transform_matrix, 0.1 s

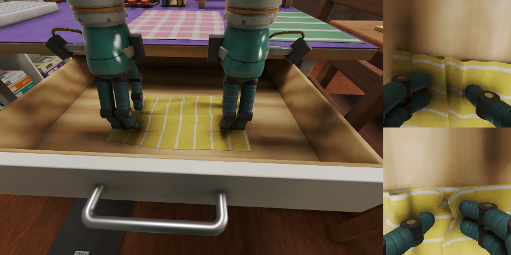R 400 -54 695, -1 -1 -100, -100 0 1, 25, tips 0 -22 145, 12 20 146, -12 21 146. L 397 125 695, -2 1 -100, 100 1 -2, 36, tips 0 27 145, 12 -25 147, -12 -25 147. Base. Head 3 46. Camera 173 4 891, 70 4 -72, 5 -100 0
right matrix: 0.002 -1.000 -0.007 0.400 -1.000 -0.002 -0.007 -0.054 0.007 0.007 -1.000 0.695; gripper: 0.025; thumb: 0.000 -0.022 0.145; index: 0.012 0.020 0.146; middle: -0.012 0.021 0.146
left matrix: -0.014 1.000 -0.015 0.397 1.000 0.014 0.006 0.125 0.006 -0.015 -1.000 0.695; gripper: 0.036; thumb: 0.000 0.027 0.145; index: 0.012 -0.025 0.147; middle: -0.012 -0.025 0.147
base: 0.000 0.000 0.000
head: 0.050 0.798

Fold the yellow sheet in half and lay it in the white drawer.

right matrix: 0.002 -1.000 -0.008 0.396 -1.000 -0.001 -0.007 -0.054 0.007 0.008 -1.000 0.692; gripper: 0.069; thumb: 0.000 -0.049 0.145; index: 0.012 0.047 0.146; middle: -0.012 0.048 0.146
left matrix: -0.014 1.000 -0.024 0.394 1.000 0.014 0.006 0.125 0.006 -0.024 -1.000 0.693; gripper: 0.076; thumb: 0.000 0.052 0.144; index: 0.012 -0.049 0.146; middle: -0.012 -0.051 0.146
